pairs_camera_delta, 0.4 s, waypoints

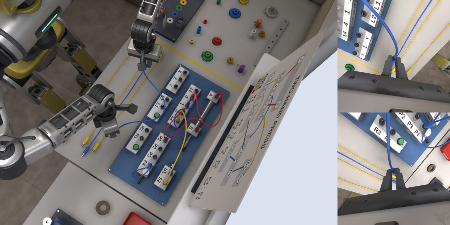R -195 68 1075, 0 54 84, 34 79 -51, 11. L -83 -183 1172, 1 34 94, -96 -26 10, 11. Base. Camera 1163, 8 -32 -94

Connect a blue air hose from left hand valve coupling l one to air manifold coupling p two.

R: position x=+78 y=+21 z=-3 rotation rx=+7.9 ry=+23.6 rz=+5.8 grip=-11 | L: position x=+35 y=+64 z=-22 rotation rx=-20.0 ry=-8.3 rz=-3.6 grip=-11 | base forward=+0 left=+0 turn_left=+0.0
